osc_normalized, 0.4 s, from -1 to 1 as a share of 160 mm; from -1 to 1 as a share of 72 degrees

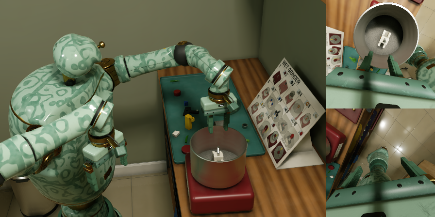R 312 -229 327, 1 0 -100, -29 -96 -1, 110. L 539 132 268, 2 -2 -100, -85 -53 0, 43. Base. Camera 767 -914 1091, -31 76 -57, 94 34 -6

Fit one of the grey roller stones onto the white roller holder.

[0.000, 0.000, 0.000, 0.000, 0.000, 0.000, -1.00, -0.115, 0.570, 0.005, -0.038, -0.044, 0.394, -0.42, 0.000, 0.000, 0.000]
